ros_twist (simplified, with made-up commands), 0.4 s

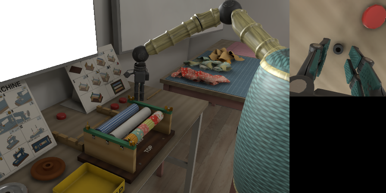R 792 -209 805, 0 1 -100, 61 -79 -1, 42. Base. Camera 19 851 1394, 52 -75 -41, -81 -59 4

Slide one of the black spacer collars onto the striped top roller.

twist: {linear: {x: 0.005, y: -0.006, z: -0.023}, angular: {x: 0.00, y: 0.00, z: -0.02}}
gripper: {position: 0.042}
cmd_vel: {linear: {x: 0.000, y: 0.000}, angular: {z: 0.000}}
